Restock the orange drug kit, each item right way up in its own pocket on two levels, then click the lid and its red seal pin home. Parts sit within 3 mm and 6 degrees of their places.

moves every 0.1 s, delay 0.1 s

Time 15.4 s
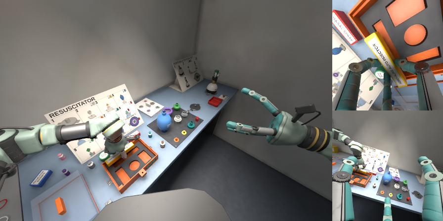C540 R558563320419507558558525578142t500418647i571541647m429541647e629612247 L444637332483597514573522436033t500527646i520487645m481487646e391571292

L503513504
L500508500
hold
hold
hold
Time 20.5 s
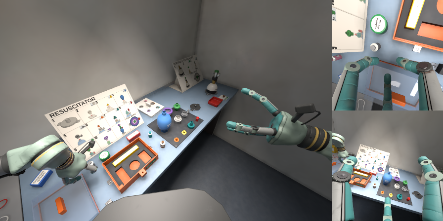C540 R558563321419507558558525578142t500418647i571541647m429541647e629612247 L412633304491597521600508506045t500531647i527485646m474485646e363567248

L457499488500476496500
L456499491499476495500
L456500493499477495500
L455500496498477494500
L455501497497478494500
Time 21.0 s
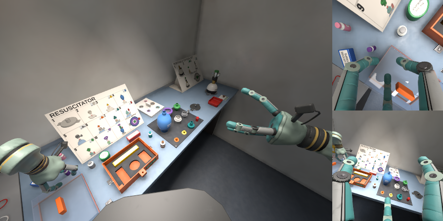C540 R558563321419507558558525578142t500418647i571541647m429541647e629612247 L393633299491598517591501541045t500531647i527485646m474485646e359563232

L455502500496478493500
L455503502496478492500
L455504506496478491500
L455505507495479491500
L459506509494481491500
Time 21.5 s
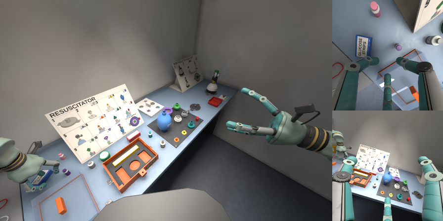C540 R558563321419507558558525578142t500418647i571541647m429541647e629612248 L376635299497599510575495566045t500531647i527485646m474485646e359561226

L463507509494483492500
L470508509494486493500
L476509508495490494500
L485509506496494495500
L492508503498497496500
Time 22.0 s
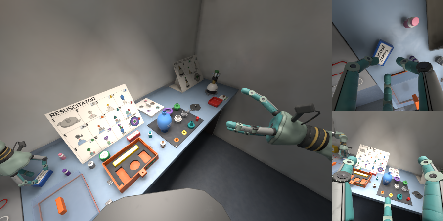C540 R558563321419507558558525578142t500418647i571541647m429541647e630612247 L358639303510599502553493585045t500531647i527485646m474485646e360564233

L498505500
hold
L501499499
hold
hold
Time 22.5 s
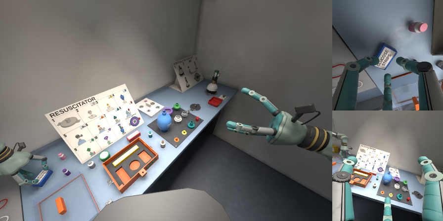C540 R558563321419507558558525578142t500418647i571541647m429541647e630612247 L356641303514599500550493586045t500531647i527485646m474485646e360565236

hold
hold
L502498500
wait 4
L502500499499500500500t500508500i507495500m492495500
L503503499t500515500i513492500m487492500
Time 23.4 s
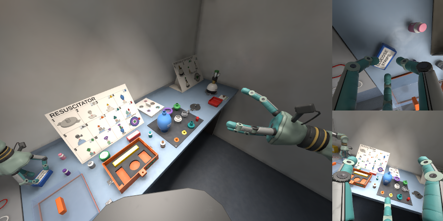C540 R558563321419507558558525578142t500418647i571541647m429541647e630612247 L356641304513599500550493586045t500531647i527485646m474485646e360565236

L503507499
L502511498t500507500i507496500m493496500
L501514498
L501514498
L501511499
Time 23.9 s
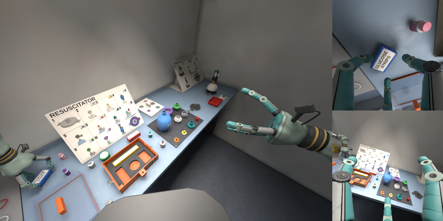C540 R558563321419507558558525578142t500418647i571541647m429541647e630612247 L357645303513599499550494586074t500545647i539477646m461477647e360567237

L501507500
hold
hold
hold
L500499499t500496500i497502500m504502500
L499500499501500501500t500488500i490506500m510506500
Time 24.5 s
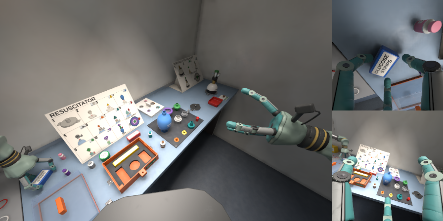C540 R558563321419507558558525578142t500418647i571541647m429541647e630612247 L357649304513599499550494586075t500545647i539477646m461477647e361568238

Lt500488500i490506500m510506500
Lt500498500i498501500m503502500
Lt500498498i495503498m505502498
Li494504498
L501494499t500494499i492505499m506502499
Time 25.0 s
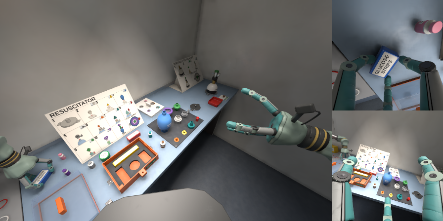C540 R558563321419507558558525578142t500418647i571541647m429541647e630612247 L357649304513599500550494586059t500537647i534480647m468482647e361568237

L502488500t500495500i492504499
L507477500
L515468501m505500499
L530464501500499500500i493505498
L545465502t500498499
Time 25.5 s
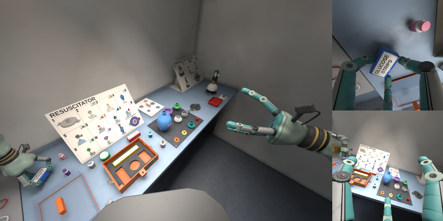C540 R558563321419507558558525578142t500418647i571541647m429541647e630612247 L359643304513599500550493586056t500534646i534481647m469483646e360566236

L557471503500498500500
L563476504
L566481504500498499500
L568485504500498499500i492504498m505499499e504501521
L568488504
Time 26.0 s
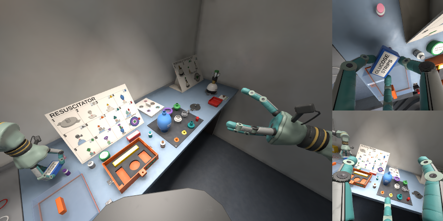C540 R558563321419507558558525578142t500418647i571541647m429541647e629612247 L382631306512599501548493587056t500535646i534481647m470483646e360564237

L569490504499498500500
L569493504499498500500
L569494504m504502499
L568496504500498499500
L568496503500498499500
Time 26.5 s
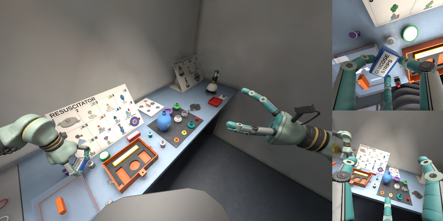C540 R558563321419507558558525578142t500418647i571541647m429541647e629612247 L411628309512599500546494589056t500534646i534481647m470483646e364567251

L568498503500498499500
L568498504500498500500
L568499504500498500500
L568500504500498499500
L568501503500498499500
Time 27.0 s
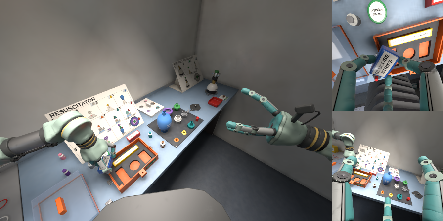C540 R558563321419507558558525578142t500418647i571541647m429541647e629612247 L441627312512599501543494590056t500535646i534481647m470484646e375573273

L568502503500498499500
L568502503500498500500m505500499
L567503504501498500500
L563503504501498500500
L556503503
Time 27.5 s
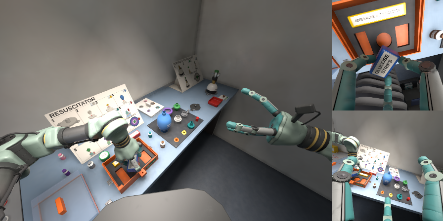C540 R558563321419507558558525578142t500418647i571541647m429541647e629612247 L470628314513599501540494591056t500535646i534481647m470484646e396578294

L546502502500499499500
L537502501500499499500
L526501500
L517501500
Lt500497500i493505499m506499499
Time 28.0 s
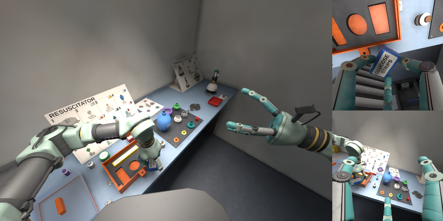C540 R558563320419507558558525578142t500418647i571541647m429541647e629612247 L490630316513599501538494592056t500535646i534481647m470484646e414581304

hold
L500499499
Li491504498m504502499
hold
hold
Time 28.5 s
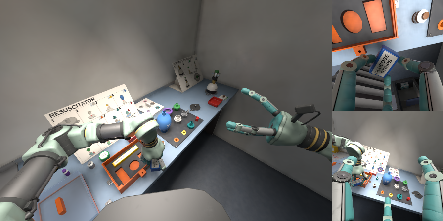C540 R558563320419507558558525578142t500418647i571541647m429541647e629612247 L493630316513599501538494592056t500534646i535481647m471483646e416581304

hold
L498498498
hold
hold
L499499499
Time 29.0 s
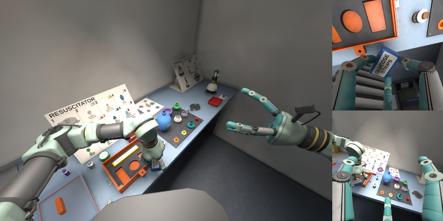C540 R558563320419507558558525578142t500418647i571541647m429541647e629612247 L492630316513599501538494592056t500534646i534481647m470484646e416581304

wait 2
B501498503
B503493511
B506486524
B510478537
Li493505498m505500499 B514471549
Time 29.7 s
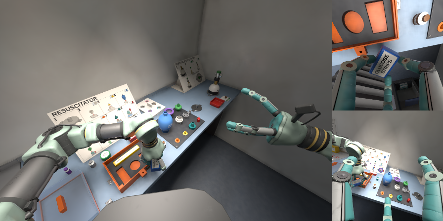C540 R558563321419507558558525578142t500418647i571541647m429541647e630612248 L493630316514599502538493592056t500534646i534481647m470484646e417581305

B517464560
B520459569
B522455576
B524453581
Li492504498m504502499 B525452584
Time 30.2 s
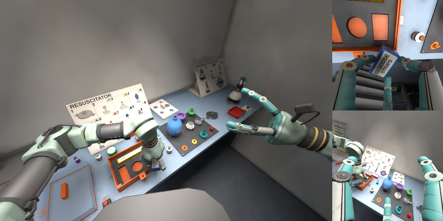C540 R558563321419507558558525578142t500418647i571541647m429541647e629612248 L492630317513599501538494592056t500534646i534481647m470484646e416582305

B526452584
B525452582
B523454578
B521458572
B518463564
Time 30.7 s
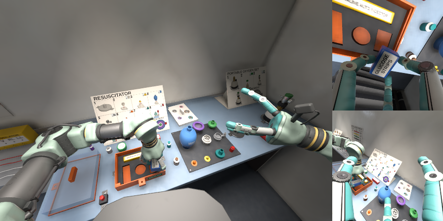C540 R558563321419507558558525578142t500418647i571541647m429541647e629611247 L492630316513599501538494592055t500534647i534481647m470485646e415581304

Lt500497499m505500499 B515469553
B511476542
B508483529
B504491516
hold
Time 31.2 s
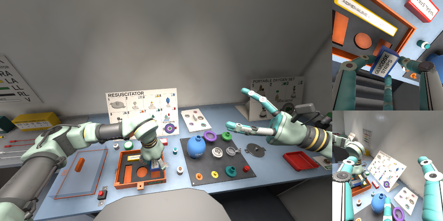C540 R557563320419507558558525578142t500418647i571541647m429541647e628611246 L492630316513599501538494592055t500534646i534481647m470484646e414581303

hold
hold
hold
hold
L500505500
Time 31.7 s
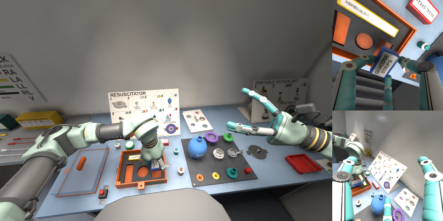C540 R558563320419507558558525578142t500418647i571541647m429541647e629612247 L492630316513599501538493592055t500534646i534481647m470484646e416581305

L499512499i493505498m505499499
L498524498
L497530498
L498528498i492504498m504502499
L498520499
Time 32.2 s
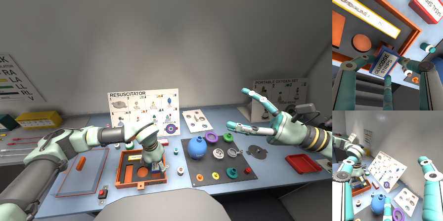C540 R558563320419507558558525578142t500418647i571541647m429541647e629612247 L492637316513599501538494592055t500534646i535481647m471483646e415586303

L499510499
hold
hold
hold
L499499498504500499500m505500499
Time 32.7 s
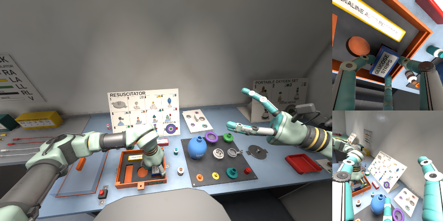C540 R558563320419507558558525578142t500418647i571541647m429541647e629612247 L492643316513599501538494592055t500534646i534481647m470485646e415589301

L499500497507501498500
L499503497507501498500
L499504497
L498504497
L497503496
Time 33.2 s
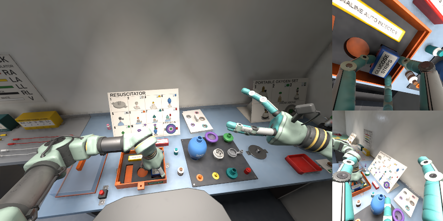C540 R558563320419507558558525578142t500418647i571541647m429541647e629612247 L492644316515599508539487591055t500534646i534481647m470484646e414590300

L497503497499500501500
L499504498498500502500
L500505500497500504500i493505498m505499499
L501504501496500505500
L501502501
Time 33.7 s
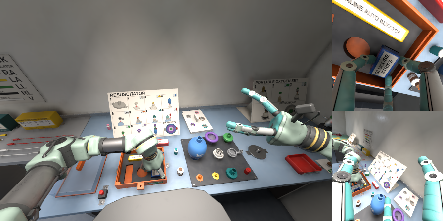C540 R558563320419507558558525578142t500418647i571541647m429541647e629612247 L492646315512599506539490591055t500534646i534481646m470485646e414591300

L500500500
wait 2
Lt500499500i497503500m502500500
L499498499t500499500i500499500m501500500
L499496499t500502500i501499500m499499500
L499494499t500503500i502499500m498498500
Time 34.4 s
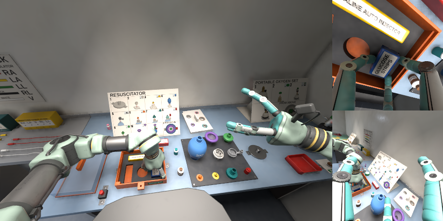C540 R558563320419507558558525578142t500418647i571541647m429541647e629612247 L492647315510599504539493592056t500535646i535481647m470485646e417590301

L499491499t500504500i503498500m496497500
L500487500t500506500i504498500m495496500
L500480504499498500500i502499500
L501473511498496501500i499500500m497497500
L502472524496490501500
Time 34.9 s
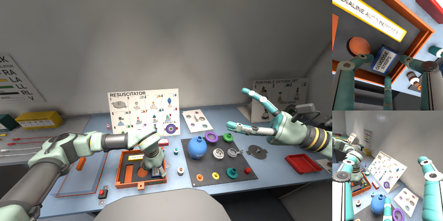C540 R558563320419507558558525578142t500418647i571541647m429541647e629612247 L492643316510599503539493592067t500541646i538478647m465481646e417588302

L503475536495485502500
L504481546493481503500
L505487550493480504500m499500501
L505494551493480504500
L504499550493481504500
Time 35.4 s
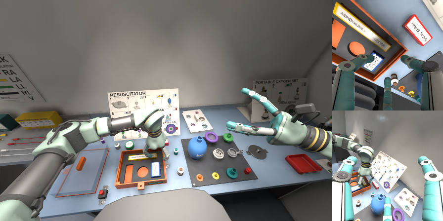C540 R558563321419507558558525578142t500418647i571541647m429541647e629612247 L493634329507600498522501598069t500542646i537479647m464479646e424579308

L503503546494482504500e538494509
L503506540495484504500e539496507
L502511532497487504500e536501504
L501513524498490503500
L500513514499494502500
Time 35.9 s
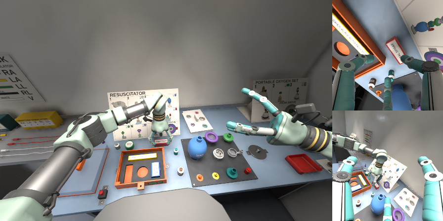C540 R558563320419507558558525578142t500418647i571541647m429541647e629612247 L494635350503599488492512599069t500542646i537479647m463479647e439576312

L500511506
hold
hold
hold
L499499498
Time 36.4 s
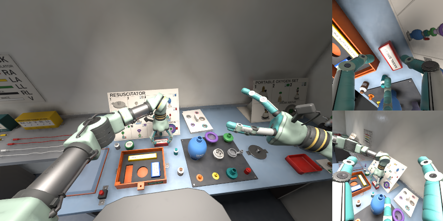C540 R558563320419507558558525578142t500418647i571541647m429541647e629612247 L495640354502599487487514598069t500542646i537479647m463479647e444577312

hold
L499500498t500497500i497502500m503502500
L498503498i496502499m505502499
L498507498i497501500m503501500
L498513497t500497499i496502499m504502499
L498517498t500499500i500500501m500500501
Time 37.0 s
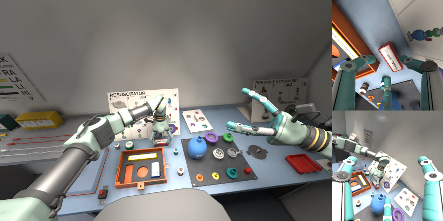C540 R558563320419507558558525578142t500418647i571541647m429541647e629612247 L494642354502599487487513598062t500539646i534480646m466481647e444578312

L499516498i501500500m499500500
L499512499
L499506499t500501500
hold
hold
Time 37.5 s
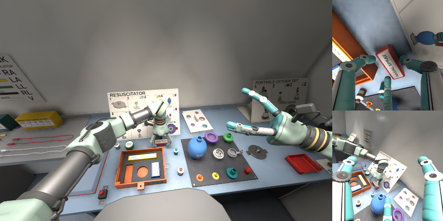C540 R558563320419507558558525578142t500418647i571541647m429541647e629612247 L494648354501599487487513598062t500539646i534480646m466481647e445582311

hold
L500499499t500496500i497502500m504502500
L501499499t500489500i490506500m510506500
Lt500489500m510506500
L500499499501501500500t500499500i498501500m502501500
Lt500498499i496502498m504502498
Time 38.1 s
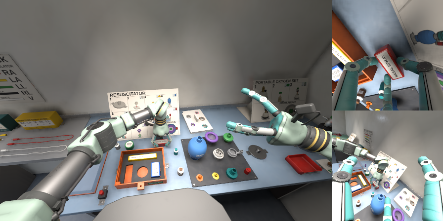C540 R558563320419507558558525578142t500418647i571541647m429541647e629612247 L495648354502599487487513598047t500532647i527484647m473484647e445582311

L499498499
L499494498t500494499i495503499m506504499
L498488498i497503500m504503499
L493479499500502499500
L486471500500506499500m501503499
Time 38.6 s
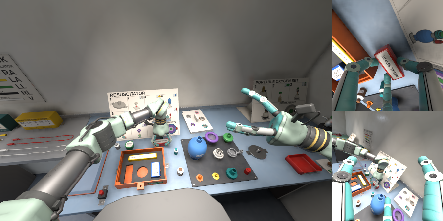C540 R558563320419507558558525578142t500418647i571541647m429541647e629612247 L494646354501599487488513598043t500531647i525484646m476485646e444582311

L475467501501512499500
L466469500501517500500
L461474498501521499500
L461479495501522499500i499504499
L463484491501523499500
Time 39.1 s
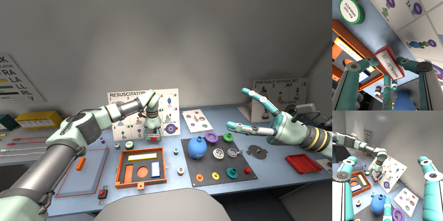C540 R558563320419507558558525578142t500418647i571541647m429541647e629612247 L482634354500599489509511599043t500532647i525484646m476485646e433573312

L466487489501523500500
L468489487501523500500
L471491486501522500500
L473493484501522500500e474495492
L474494482501522501500
